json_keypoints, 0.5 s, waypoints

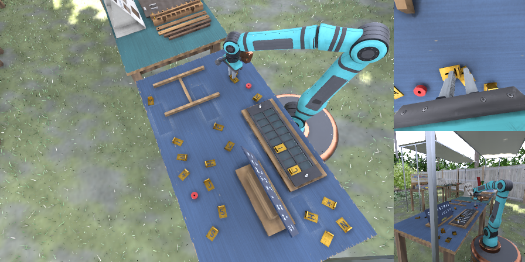R 266 -342 875, 0 0 -100, -7 -100 0, 21. Base. Camera 905 352 1918, -22 -44 -87, -80 60 -10
{"arm": {"points": [266.9, -342.1, 994.9, 268.0, -321.9, 874.9, 264.9, -362.5, 875.0]}, "base": [0.0, 0.0, 0.000]}

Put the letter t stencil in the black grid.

{"arm": {"points": [267.5, -341.1, 1009.4, 267.7, -331.3, 889.3, 266.3, -351.3, 889.4]}}
